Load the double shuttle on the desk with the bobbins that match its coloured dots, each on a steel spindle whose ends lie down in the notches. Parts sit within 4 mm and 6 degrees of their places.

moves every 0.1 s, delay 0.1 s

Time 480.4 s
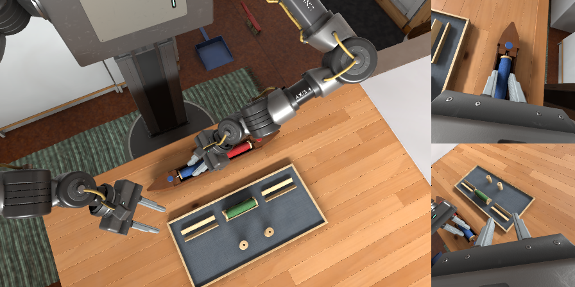C568 R473691275569571484477500403040e363642284 L489725318445579474457500590024e581649358

L500501500500500500510
L500501500499500500508
hold
hold
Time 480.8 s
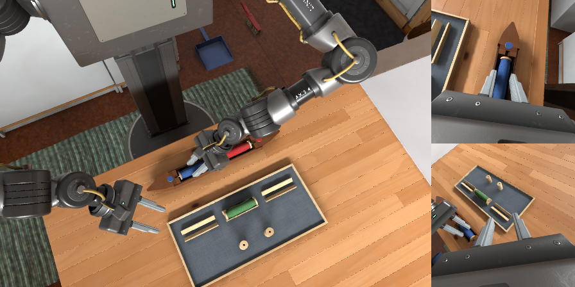C568 R473691275569571484477500403040e363642284 L488725318445579474457500590034e582649358

L500500500
L501495501501500500500
L502488501
L504476502
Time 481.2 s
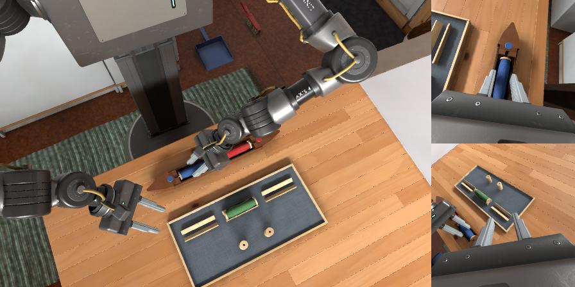C568 R473691275569571484477500403040e363642284 L489724318445579474457500590032e582649358

L508465504500500500538
L518461509
L526462513e526463517
L529466515e525464521
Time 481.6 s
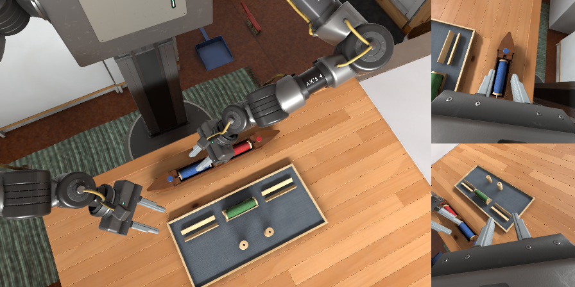C568 R473691275569571484477500403040e363642284 L493711320445579474457500590043e587639359

L527472514e523470523
L520480511e518479520
L513488506e511485513
L505495502
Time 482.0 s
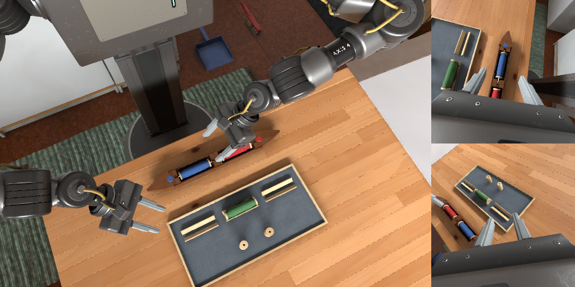C568 R473691275569571484477500403040e363642284 L504698326445579474457500590070e597627369

hold
L500501500
hold
hold
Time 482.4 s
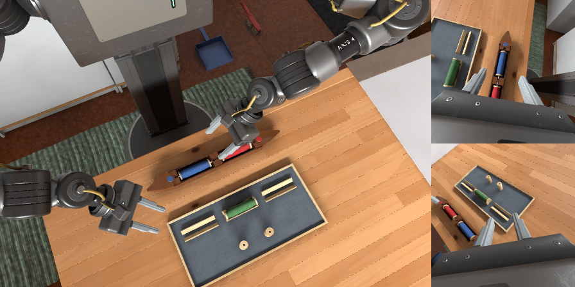C568 R473691275569571484477500403040e363642284 L505697326445579474457500590070e598626370

hold
hold
hold
hold
